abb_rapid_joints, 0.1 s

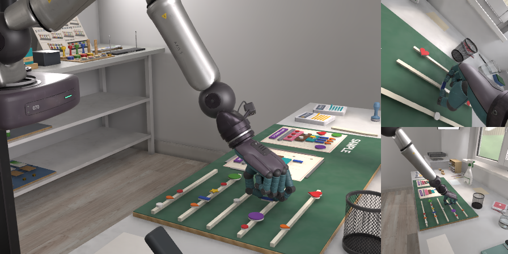R joints -17 61 -16 88 6 -2 18, 665 50 782, 0 0 -100, 99 -17 0, 12, tips 17 27 108, 18 63 108, 7 44 69, -10 40 61, -21 40 55. Torso joints 692. Camera 871 -883 1216, -36 89 -28, 93 37 -1
MoveAbsJ [-17.4,60.9,-15.7,87.7,5.9,-2.4,17.8], vmax, fine, tool0;
g_MoveTo 11.5;
Set_thumb [17.5,27.1,107.6];
Set_index [17.8,63.3,108.5];
Set_middle [6.6,43.8,68.8];
Set_ring [-9.9,40.0,61.0];
Set_little [-20.8,39.7,54.9];
Set_torso [692.1];

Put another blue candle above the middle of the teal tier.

MoveAbsJ [-26.9,62.0,-21.0,84.9,10.2,2.9,21.9], vmax, fine, tool0;
g_MoveTo 0.0;
Set_thumb [17.3,30.3,105.6];
Set_index [18.1,58.6,106.1];
Set_middle [6.6,43.8,66.7];
Set_ring [-9.9,40.4,58.9];
Set_little [-20.8,39.6,53.2];
